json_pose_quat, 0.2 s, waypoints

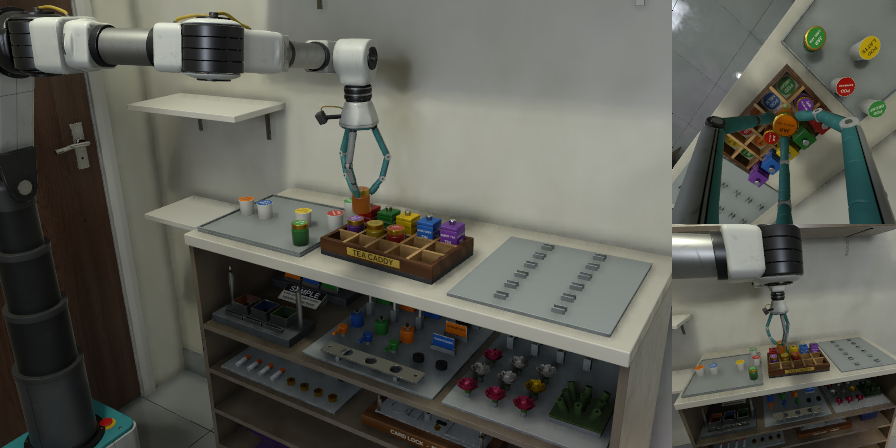R 448 -646 150, 0 0 -100, 99 17 0, 34, tips 0 -21 198, 22 12 199, -20 13 199. Base. Camera -730 -1385 604, 77 53 -36, 55 -83 -4
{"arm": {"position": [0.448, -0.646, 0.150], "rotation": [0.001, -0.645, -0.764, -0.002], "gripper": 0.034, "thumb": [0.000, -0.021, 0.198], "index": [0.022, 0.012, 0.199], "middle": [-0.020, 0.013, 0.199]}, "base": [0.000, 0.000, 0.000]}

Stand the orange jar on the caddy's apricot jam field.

{"arm": {"position": [0.454, -0.689, 0.155], "rotation": [-0.002, -0.715, -0.699, 0.001], "gripper": 0.019, "thumb": [0.000, -0.008, 0.194], "index": [0.002, 0.001, 0.192], "middle": [0.000, 0.002, 0.192]}}
